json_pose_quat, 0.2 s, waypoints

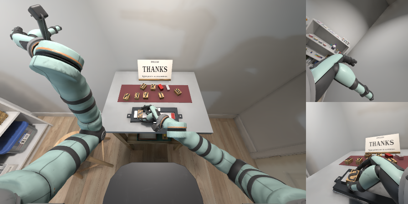R 411 61 34, 8 83 -55, 99 0 14, 22, tips 13 16 104, 12 63 106, 6 38 53. L 513 334 369, 98 21 -3, 21 -98 0, 81, tips 13 10 103, 18 -89 104, 3 -89 105. Base. Head 0 45. Camera 170 0 500, 56 0 -83, 0 -100 0
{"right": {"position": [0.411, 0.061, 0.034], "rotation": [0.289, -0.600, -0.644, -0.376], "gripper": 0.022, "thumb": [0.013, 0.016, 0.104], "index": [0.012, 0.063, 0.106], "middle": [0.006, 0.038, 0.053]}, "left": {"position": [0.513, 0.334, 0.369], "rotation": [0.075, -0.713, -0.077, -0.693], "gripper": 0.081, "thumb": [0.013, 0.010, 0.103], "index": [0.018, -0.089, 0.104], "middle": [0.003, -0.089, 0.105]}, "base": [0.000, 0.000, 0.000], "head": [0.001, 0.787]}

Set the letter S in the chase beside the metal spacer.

{"right": {"position": [0.413, 0.064, 0.028], "rotation": [0.313, -0.635, -0.634, -0.312], "gripper": 0.007, "thumb": [0.014, 0.032, 0.101], "index": [0.015, 0.044, 0.100], "middle": [0.006, 0.037, 0.054]}, "left": {"position": [0.512, 0.335, 0.369], "rotation": [0.074, -0.712, -0.075, -0.694]}, "base": [0.000, 0.000, 0.001], "head": [0.003, 0.787]}
